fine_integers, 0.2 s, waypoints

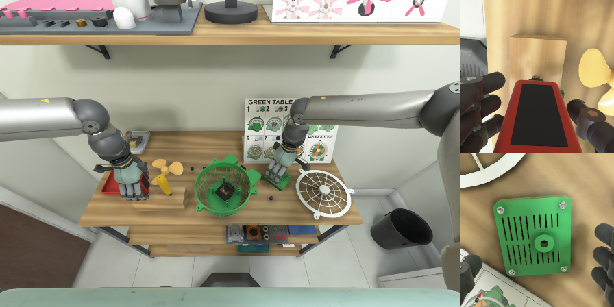R 561 -211 70, 1 1 -100, -72 70 0, 106, tips 0 -63 145, 23 61 147, 0 61 147, -23 61 147. L 446 312 139, 2 1 -100, 100 0 2, 62, tips 0 37 144, 23 -38 146, 0 -42 146, -23 -38 146. Base. Head 0 50. Camera 132 1 696, 64 0 -77, 0 -100 0
56085,-21123,6955,-12195,28878,46,10573,0,-6266,14511,2303,6074,14683,0,6077,14660,-2303,6095,14675,44642,31177,13867,22136,22216,346,6163,0,3730,14442,2303,-3799,14626,0,-4203,14596,-2303,-3751,14616,0,0,0,10,8736

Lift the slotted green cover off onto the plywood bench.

56114,-21110,6958,-12193,28878,49,10605,0,-6284,14509,2303,6062,14672,0,6159,14645,-2303,6062,14661,44630,31215,13776,22140,22230,352,7864,0,4285,14442,2303,-4168,14649,0,-5403,14596,-2303,-4115,14638,0,14,0,15,8733
